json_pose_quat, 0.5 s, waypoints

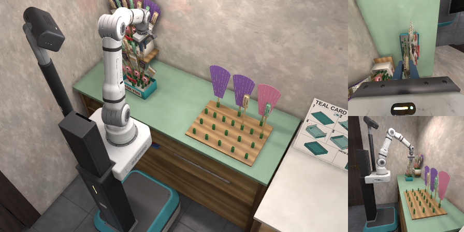R 523 182 344, 2 14 -99, -100 8 0, 16. Base. Camera -595 -819 1566, 50 37 -78, 54 -84 -5
{"arm": {"position": [0.523, 0.182, 0.344], "rotation": [0.053, -0.677, 0.733, 0.046], "gripper": 0.016}, "base": [0.000, 0.000, 0.000]}

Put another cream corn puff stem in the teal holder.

{"arm": {"position": [0.523, 0.183, 0.331], "gripper": 0.010}, "base": [0.000, 0.000, 0.001]}
